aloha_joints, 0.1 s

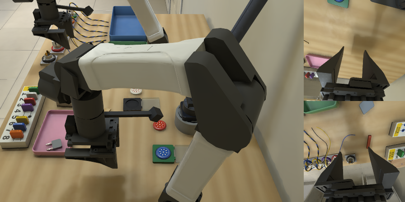R joints 1 27 73 82 90 1, 399 -295 118, -3 -1 -100, 0 100 -1, 75. L joints 31 -11 120 69 90 30, 211 183 97, 2 -2 -100, 2 100 -2, 57. Camera 153 561 600, -4 -74 -67, -100 4 2
[0.537, -0.192, 2.093, 1.213, 1.564, 0.521, 0.76, 0.015, 0.467, 1.266, 1.439, 1.576, 0.017, 1.00]

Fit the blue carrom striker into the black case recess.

[0.713, -0.260, 2.173, 1.196, 1.566, 0.698, 0.76, 0.015, 0.467, 1.266, 1.439, 1.576, 0.017, 1.00]
